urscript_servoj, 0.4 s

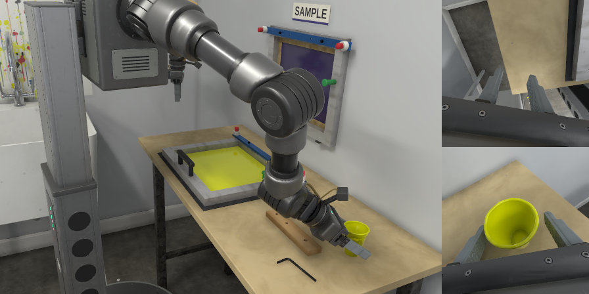R joints 44 69 -120 92 41 -45 -78, 434 -607 33, 72 -39 -57, -48 -88 0, 90. L joints 90 53 -110 124 -73 -12 129, 400 340 170, 0 0 -100, -50 -87 0, 40. Torso joints 878. Base. Camera -286 -1127 602, 49 79 -37, 86 -51 3
servoj([0.7719, 1.2077, -2.0919, 1.6080, 0.7090, -0.7931, -1.3601]) # right
rq_move(47) # right
servoj([1.5634, 0.9324, -1.9208, 2.1679, -1.2759, -0.2048, 2.2518]) # left
rq_move(161) # left
set_torso([0.878])
set_base([0.000, 0.000, 0.0000])

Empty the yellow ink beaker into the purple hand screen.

servoj([0.7439, 1.3235, -2.1172, 1.8894, 0.9544, -0.8638, -1.6382]) # right
servoj([1.5632, 0.9322, -1.9208, 2.1666, -1.2755, -0.2045, 2.2508]) # left
set_base([0.000, 0.000, -0.0001])
